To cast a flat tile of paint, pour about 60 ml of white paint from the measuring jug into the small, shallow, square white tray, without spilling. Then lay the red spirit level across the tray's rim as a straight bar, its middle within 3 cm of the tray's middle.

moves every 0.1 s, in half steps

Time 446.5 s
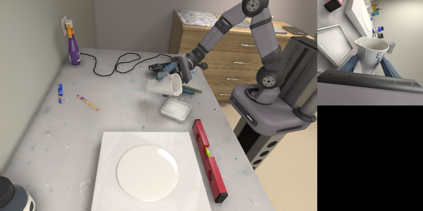C540 R516611412439524425455411508077e593530445

hold
hold
hold
R500490500497500497500
R496478498495500491500
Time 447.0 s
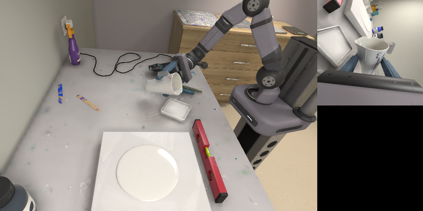C540 R516610412439524425453412509077e593529445

R485464493491502485500
R471456487488506477500
R459458479484510473500
R451464473482512472500
R445476471482512472500
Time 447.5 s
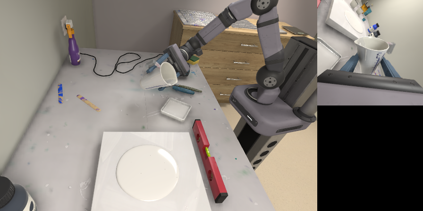C540 R506600407440528425436427524077e596526439

R442484467480514471500
R442490463480516471500
R440492462479516473500
R439496459479516473500
R436498456478516475500
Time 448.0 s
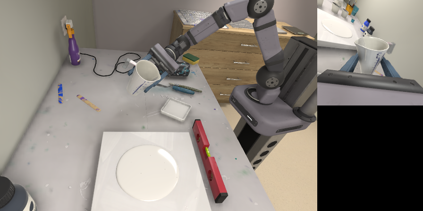C540 R491598398438530427425450543077e591528434

R434498453480516476500
R432498452479516478500
R428500450477518479500
R425502447479520479500
R423504443480520482500
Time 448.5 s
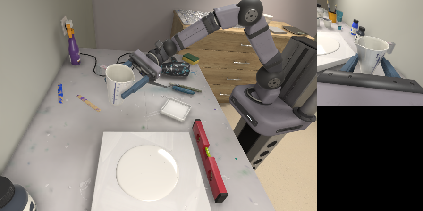C540 R470598383433530432426479564077e581534427

R419502441479520484500
R414504442482520487500
R411504440485522489500
R408504441490522493500
R406504445495522498500
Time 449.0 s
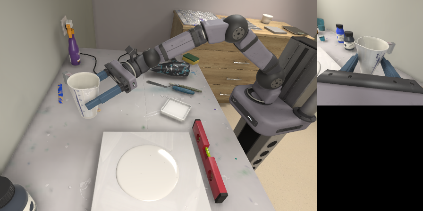C540 R446598366425528441437497578077e570546417

R408514450497520501500
R415526455499518502500
R429546463499516502500
R445562471499514502500
R464564484
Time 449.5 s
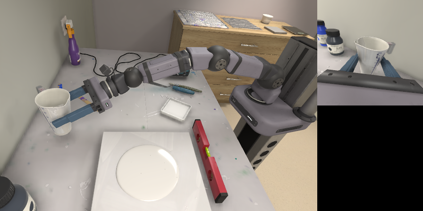C540 R429608356417528451449498586077e559570407

R483554494502504501500
R495538502
R500522500
R500512500
hold
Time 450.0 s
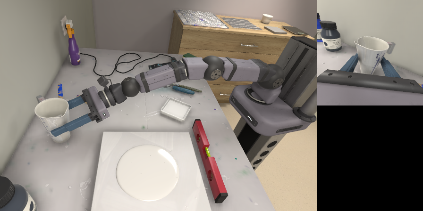C540 R426617355416528453450498587077e558580406

hold
hold
hold
R500500500500500500527
hold
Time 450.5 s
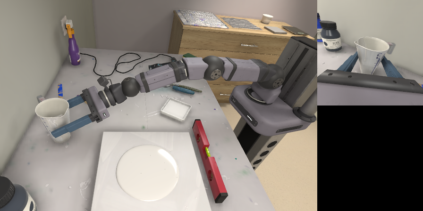C540 R426617355416528453450498587086e558580406

hold
hold
hold
hold
hold
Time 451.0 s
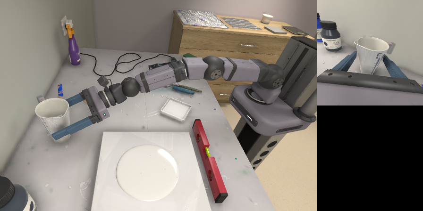C540 R426617355416528453450498587104e558580406

R507500503
R516500507
R529500518
R545500527
R563498535501498498500
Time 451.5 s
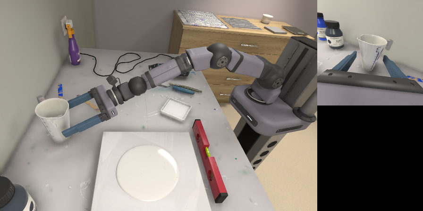C540 R432617359416528453450498587104e560568407

R577494539501496498500
R592488535501488494500
R607480526501480487497
R618476511501470483500
R622476498503464479500
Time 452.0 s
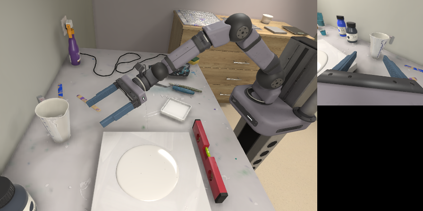C540 R458613367425533443439501579104e571544415

R621480484504462477500
R620482477506462476500
R620486473511462476469
R616490471517462477460
R615494469521462477483
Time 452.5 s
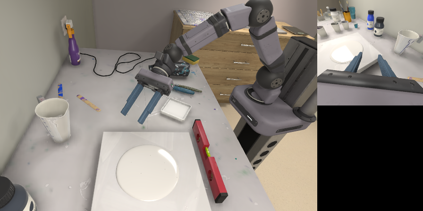C540 R490608361456551426418510556061e584531419

R611498469525462478484
R607502472529462480500
R603504472532464482497
R597506474537466486500
R594506477538468489500
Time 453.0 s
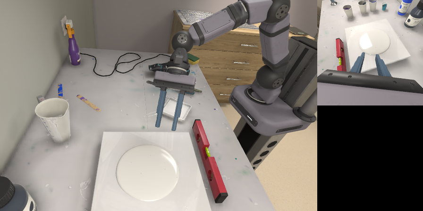C540 R521609352492577437405513527042e593526415

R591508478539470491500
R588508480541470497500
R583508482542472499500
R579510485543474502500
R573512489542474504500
